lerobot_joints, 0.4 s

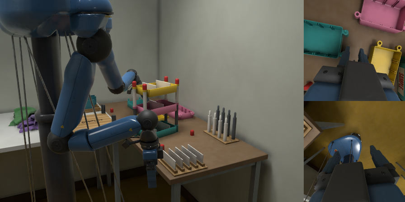R joints 10 -29 139 0 -106 0, 262 -254 96, 7 0 -100, -17 -99 -1, 94. L joints 69 33 66 23 -80 -51, 381 758 123, 47 16 -87, 31 -95 -1, 30. Torso joints 697. Base. Camera 121 -1141 636, 15 95 -27, 99 -16 -1
{"right_j1.pos": 10.3, "right_j2.pos": -28.5, "right_j3.pos": 138.8, "right_j4.pos": 0.1, "right_j5.pos": -106.2, "right_j6.pos": -0.5, "right_grip.pos": 100, "left_j1.pos": 69.0, "left_j2.pos": 33.3, "left_j3.pos": 65.7, "left_j4.pos": 23.0, "left_j5.pos": -80.1, "left_j6.pos": -51.2, "left_grip.pos": 31, "t1.pos": 696.9, "forward.pos": 0.0, "left.pos": 0.0, "turn_left.pos": 0.0}

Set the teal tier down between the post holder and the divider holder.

{"right_j1.pos": 12.8, "right_j2.pos": -28.5, "right_j3.pos": 138.5, "right_j4.pos": 0.7, "right_j5.pos": -106.0, "right_j6.pos": -2.7, "right_grip.pos": 100, "left_j1.pos": 68.9, "left_j2.pos": 32.1, "left_j3.pos": 68.9, "left_j4.pos": 22.8, "left_j5.pos": -81.5, "left_j6.pos": -50.5, "left_grip.pos": 31, "t1.pos": 696.8, "forward.pos": 10.9, "left.pos": 60.8, "turn_left.pos": 0.0}
